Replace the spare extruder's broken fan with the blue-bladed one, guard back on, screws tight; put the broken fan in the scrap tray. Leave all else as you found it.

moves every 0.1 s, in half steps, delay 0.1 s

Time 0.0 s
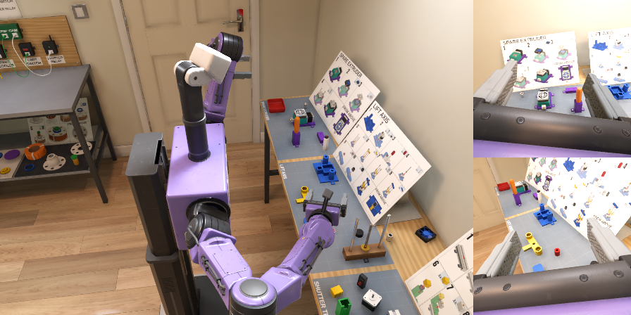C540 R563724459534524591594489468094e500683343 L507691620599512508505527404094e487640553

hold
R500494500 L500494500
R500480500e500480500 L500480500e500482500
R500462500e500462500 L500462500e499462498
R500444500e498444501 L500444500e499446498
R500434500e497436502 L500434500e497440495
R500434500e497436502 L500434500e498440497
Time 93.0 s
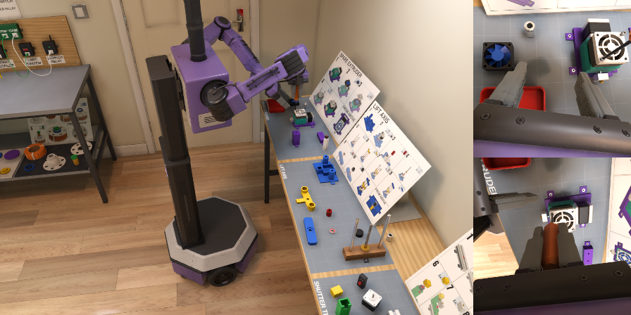C540 R562747646500600499597500526020e542665570 L555767665568573493489500401070e472690729

R500502500503342501500
R500502500502344499500e503502496
R500502500500344500500
R500502500500344500500
R500502500500342500500
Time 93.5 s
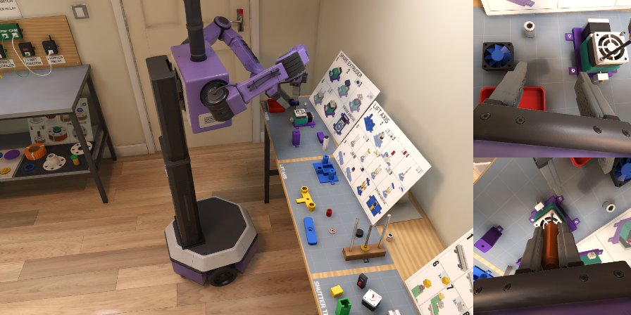C540 R562747646500600500526500597020e543667569 L555767665568573493489500401070e472690729

R500502500500342500500
R500500500500352500500
R500492500
R500482500500464500500
R500480500500542500500
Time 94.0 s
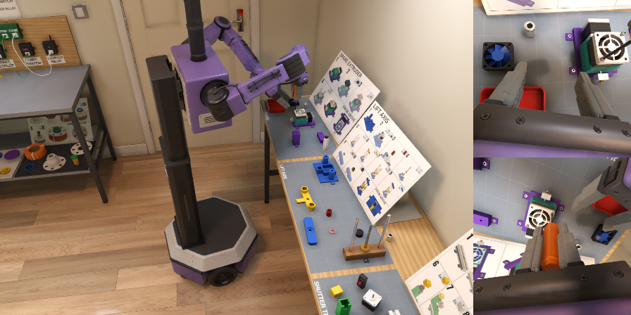C540 R562747647500600500439500579020e543668568 L555767665568573493489500401070e472690729

R500482500500602500500e494484501
R499488498500640500500e495486503
R499498498500658500500e496490505 L499500498
R500500500500664500500
R500502500500664500500
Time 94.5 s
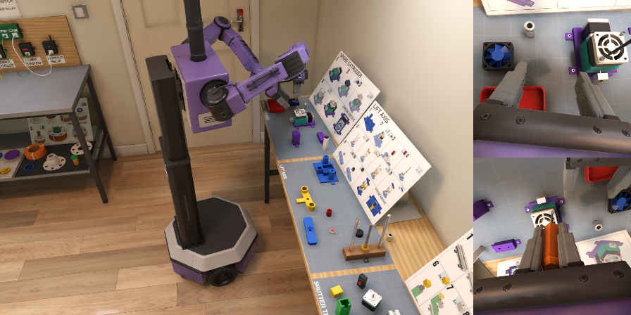C540 R562745647500600500506500600020e543665569 L555767665568573493489500401070e472689729

R500502500500664500500 L500500500
R500500500500666500500
R500500500500666500500e495492503
R500500500500666500500
R500502500500666500500
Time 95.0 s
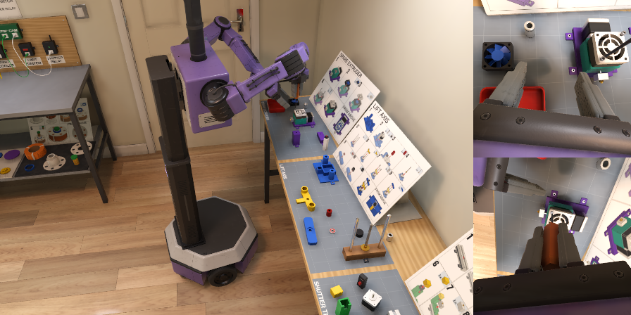C540 R562745647500600500592500540020e542665569 L555767665568573493489500401070e472689729

R499502498500666500500
R499502498500668500500
R499500498500668500500e493488508
R500500500500668500500
R498500501500666500500
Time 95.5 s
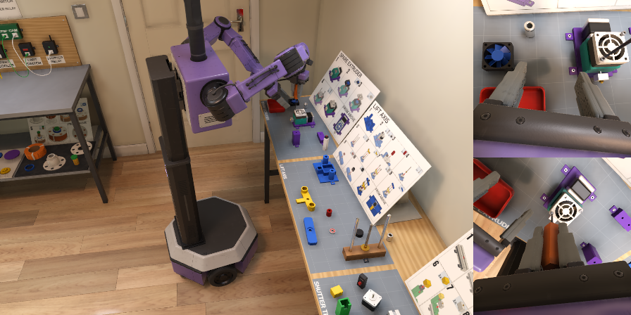C540 R562746646500600500576500435020e541664570 L555767665568573493489500401070e472690729

R498500501499666498500
R498500501500666500500
R500500500500666500500
R500500500500668500500e490486510
R500502500498668501500
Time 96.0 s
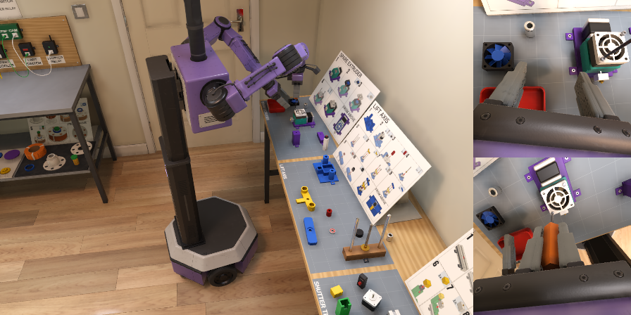C540 R562746647500600500476500403020e540661571 L555767665568573493489500401070e472690729

R500500500498668501500
R499502498500666500500
R500500500500658500500e485484511
R499500498500618500500
hold
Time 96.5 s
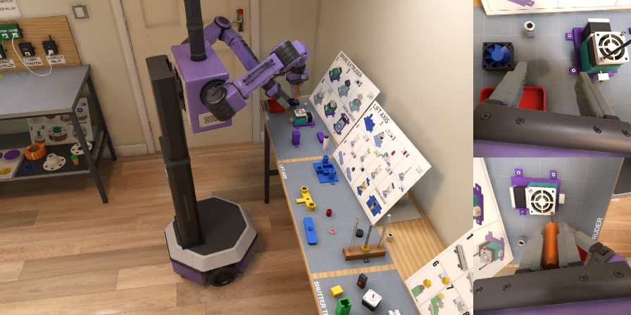C540 R562746647500600500403500477020e538659573 L555767665568573493489500401070e472689729

R500498500500530500500
R500500500
hold
hold
R500506500
R500512500
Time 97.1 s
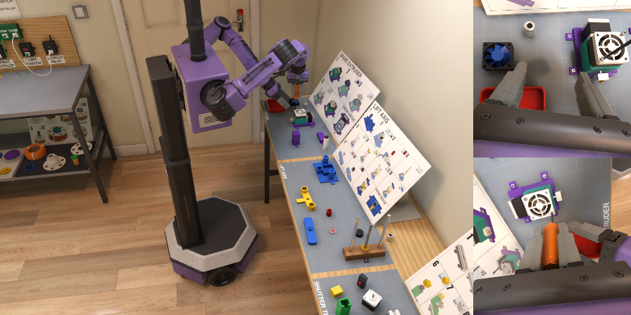C540 R562746647500600500400500497020e537658574 L555767665568573493489500401070e472690729

R500512500500488500500
R500508500500472500500
R500502500500430500500
R500502500500390500500
R500502500500358500500
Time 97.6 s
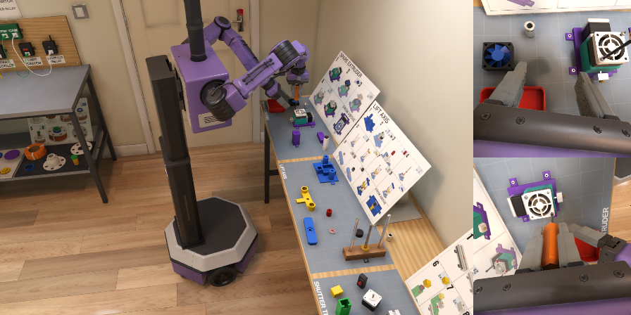C540 R562747647500600500401500484020e537659574 L555767665568573493489500401070e472690729

R500502500500342500500
R500502500500336500500
R502502499501334502500e509510491
R502502499501334502500
R502502499503334501500
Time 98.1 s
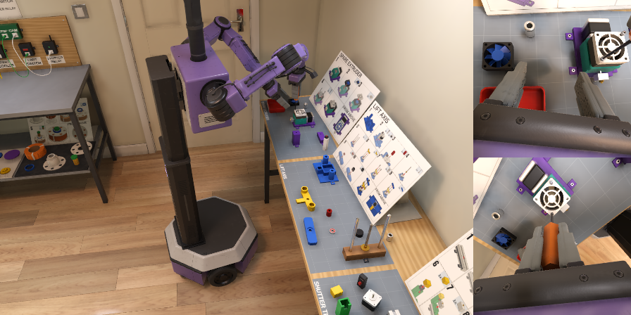C540 R562747647500600499460499408020e539662572 L555767665568573493489500401070e472690729

R500502500502332499500
R500502500502332499500
R502502499502332499500
R502502499500334500500
R502502499500334500500
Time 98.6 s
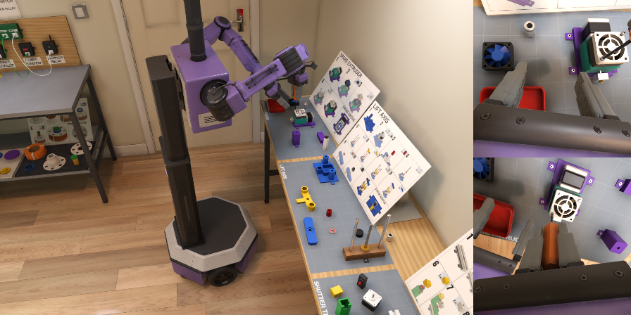C540 R562747646500600500565500424020e541664571 L555767665568573493489500401070e472689729

R503502501501334502500e503506496
R503502501501334502500
R501502502501332502500
R500502500502332499500
R500502500502332499500
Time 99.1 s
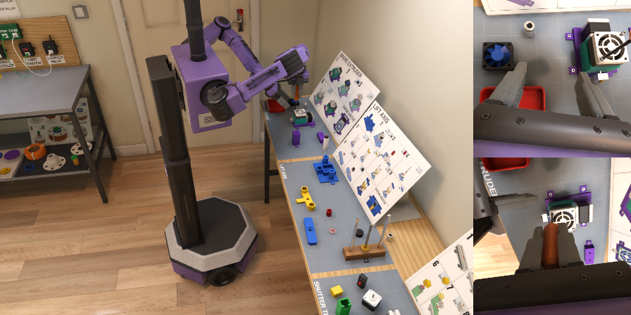C540 R562747646500600499597501524020e542665570 L555767665568573493489500401070e472690729

R500502500503334501500
R501502502501334502500
R501502502500334500500
R500502500500332500500
R498502501500332500500e501502497
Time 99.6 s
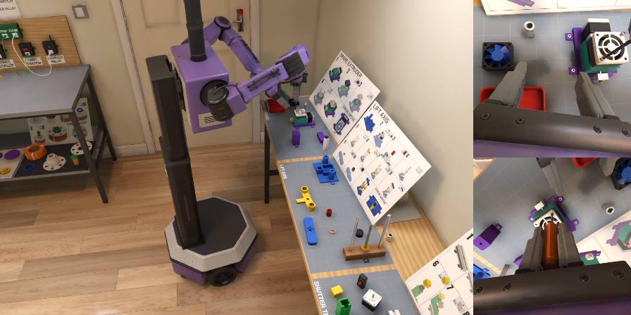C540 R562747647500600500521500598020e543667569 L555767665568573493489500401070e472690729

R500500500500342500500
R500492500
R500484500500460500500
R500482500500542500500
R500482500500602500500
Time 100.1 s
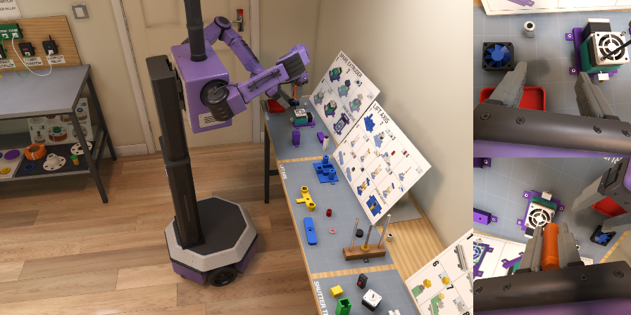C540 R562747647500600500439500579020e543667569 L555767665568573493489500401070e472690729

R499488498500640500500e495488503
R499498498500656500500e495490503
R500500500500662500500
R500502500500666500500
R500500500500666500500
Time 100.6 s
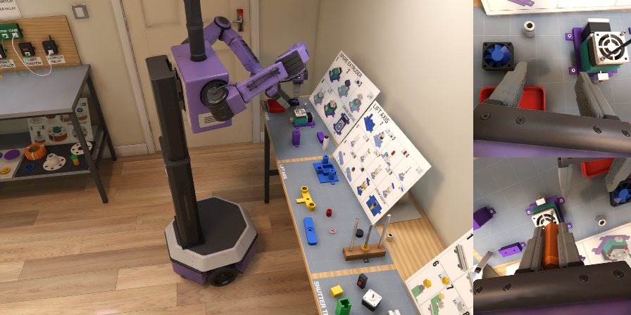C540 R562745647500600500517500599020e542665569 L555767665568573493489500401070e472690729

R499500498500666500500
R500500500500666500500
R500502500500666500500e493488504
R500502500500666500500
R500500500499666498500
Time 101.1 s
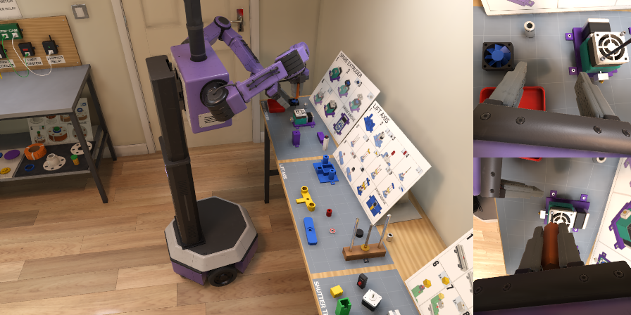C540 R562745647500600500596501529020e542665569 L555767665568573493489500401070e472690729

R499500498499668498500
R499500498500668500500
R499502498500668500500
R500502500500666500500
R500500500500666500500e491488509
